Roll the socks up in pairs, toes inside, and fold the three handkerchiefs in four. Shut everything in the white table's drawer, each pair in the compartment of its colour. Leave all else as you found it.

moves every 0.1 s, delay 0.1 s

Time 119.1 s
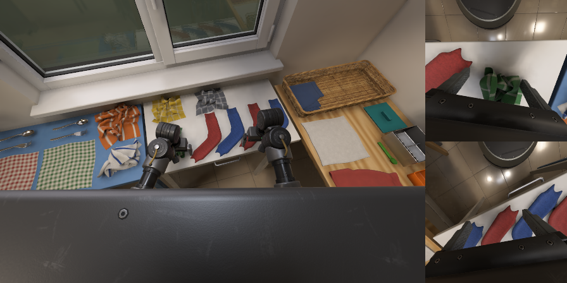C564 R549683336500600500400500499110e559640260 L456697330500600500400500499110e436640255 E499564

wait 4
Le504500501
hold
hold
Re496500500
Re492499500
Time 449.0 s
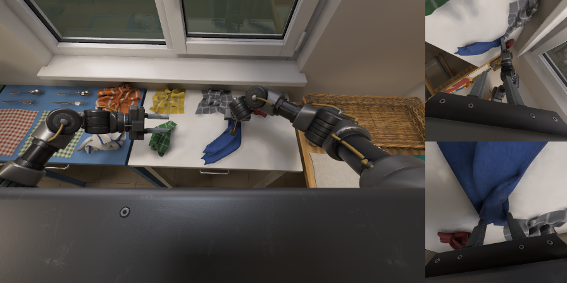C564 R525681371502591541400500503052e581606313 L456638337589541521516430570038e368611267 E500564

hold
hold
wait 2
R501501499
R501503499
R502504499500499500497
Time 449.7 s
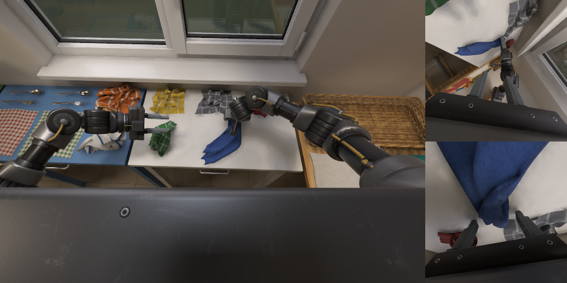C564 R525681371502591541400500503082e581606313 L456638337589541521516430570038e368611266 E500564

R502504499
hold
hold
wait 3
R500500500
R500501501
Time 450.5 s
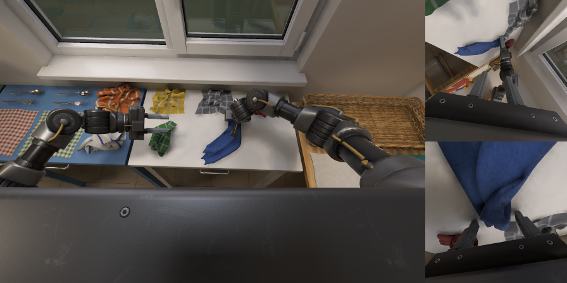C564 R526682371501591541400500503079e582606312 L456638336589541521516430570038e368611266 E500564

R500501501500500500494
hold
hold
R500500499500500500494
hold
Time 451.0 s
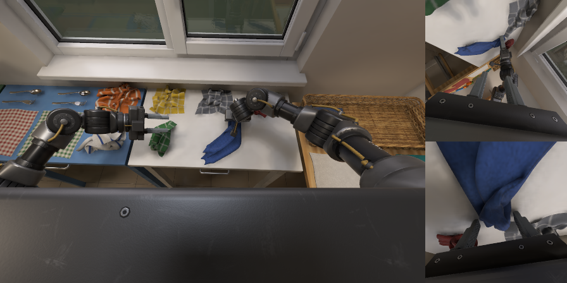C564 R526683371501591541400500503068e581606312 L456638336589541521516430570038e368611266 E500564

R500500500500500500496
hold
R500500500500500500494
hold
R500501500500500500494
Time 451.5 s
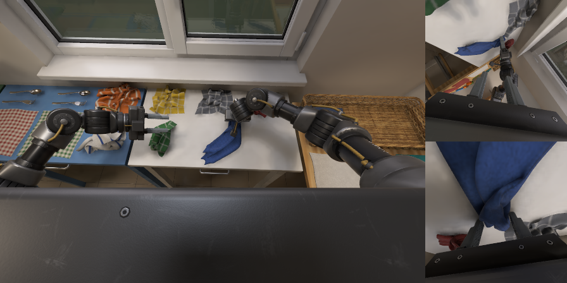C564 R526683371501591541400500503058e581606312 L456638336589541521516430570038e368611266 E500564

hold
R500501501500500500496
R500502501
hold
R501502501500500500494
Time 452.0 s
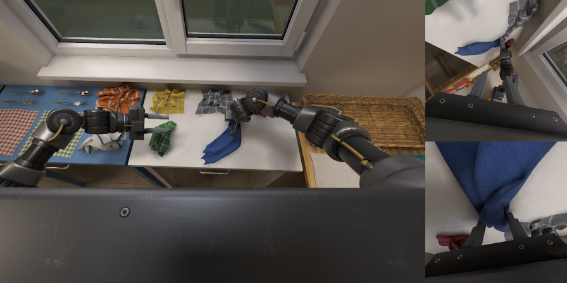C564 R526683371501591541400500503048e581607313 L456638337589541521516430569038e368611267 E500564

hold
R501502501500500500494
hold
R500502500500500500496
hold
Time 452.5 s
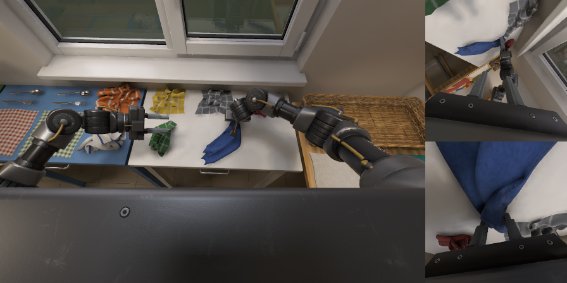C564 R526683371501591541400500503032e581607313 L456638337589541521516430570038e368611267 E500564

hold
hold
R500501500500500500494
hold
R501502501500500500494
hold
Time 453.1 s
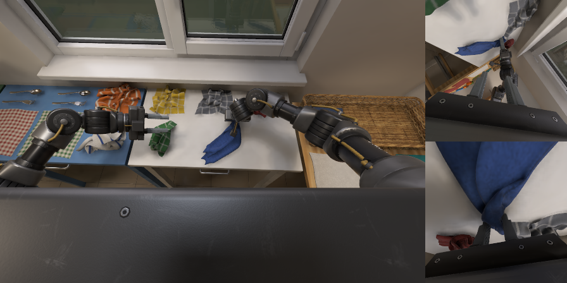C564 R526683371501591541400500503026e581607313 L456638337589541521516430570038e368611267 E500564

R501501500500500500496
hold
R500502501
hold
R500501501500500500494
